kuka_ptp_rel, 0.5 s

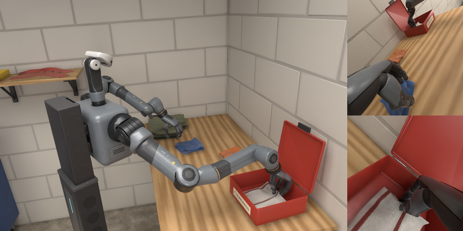R joints 13 55 3 74 46 -68 14, 551 -618 46, -13 6 -99, 90 -41 -14, 0, tips 16 37 124, 24 51 125, 6 52 125, -13 49 122. L joints 81 69 -94 129 62 -35 34, 487 31 125, -1 0 -100, -54 84 0, 44, tips 17 -17 124, 26 -77 124, 6 -77 125, -15 -77 121. Torso joints 638. Base. Camera -415 -1124 844, 58 73 -37, 77 -64 -6

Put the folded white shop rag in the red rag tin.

R: PTP_REL {A1 -2.42, A2 -1.66, A3 0.46, A4 1.10, A5 -2.61, A6 5.28, A7 0.74}
